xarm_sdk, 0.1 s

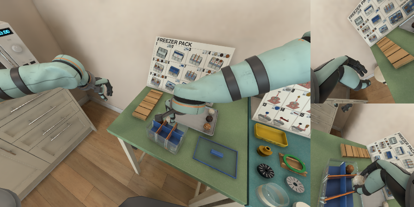R 437 23 117, -8 -4 -100, 93 37 -9, 16, tips 12 20 105, 13 59 106, 5 37 57. L 483 303 152, 1 0 -100, -100 1 -1, 18, tips 12 -24 105, 20 -54 105, 6 -55 105. Base. Camera 148 18 500, 67 15 -72, 19 -98 -2
right.set_servo_cartesian([437.2, 23.2, 117.0, -175.0, 0.2, 111.8])
right.set_gripper_position(164)
right.move_thumb(12.5, 19.5, 104.7)
right.move_index(12.8, 58.7, 105.5)
right.move_middle(5.4, 36.6, 56.7)
left.set_servo_cartesian([482.8, 302.6, 152.1, -179.7, -0.2, -90.3])
left.set_gripper_position(186)
left.move_thumb(12.4, -24.2, 104.5)
left.move_index(20.1, -54.1, 105.4)
left.move_middle(5.8, -54.7, 105.4)
base.move(0.0, 0.0, 0.0)

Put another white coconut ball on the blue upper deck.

right.set_servo_cartesian([437.4, 23.0, 107.6, -175.0, 0.2, 111.8])
right.set_gripper_position(6)
right.move_thumb(13.4, 25.8, 103.7)
right.move_index(13.5, 52.5, 104.5)
right.move_middle(5.4, 36.6, 57.1)
left.set_servo_cartesian([482.4, 302.9, 152.2, -179.7, -0.2, -90.3])
left.move_thumb(12.3, -24.3, 104.5)
left.move_index(20.1, -54.0, 105.4)
left.move_middle(5.7, -54.9, 105.5)
